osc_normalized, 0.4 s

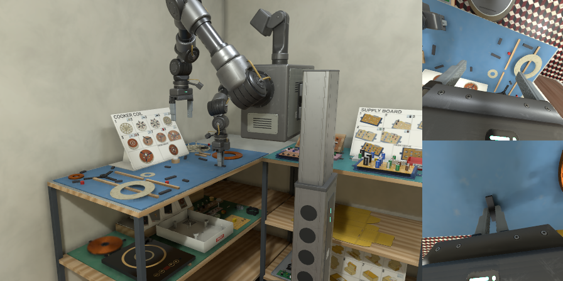R 389 -136 861, 0 0 -100, 6 -100 0, 13. L 441 116 1126, 0 0 -100, 0 100 0, 110. Base. Camera -401 1289 1312, 50 -84 -20, -86 -51 -1

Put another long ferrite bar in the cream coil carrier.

[0.005, -0.015, 0.113, 0.000, 0.000, -0.014, 0.86, 0.000, 0.000, 0.000, 0.000, 0.000, 0.000, -1.00, 0.000, 0.000, 0.000]
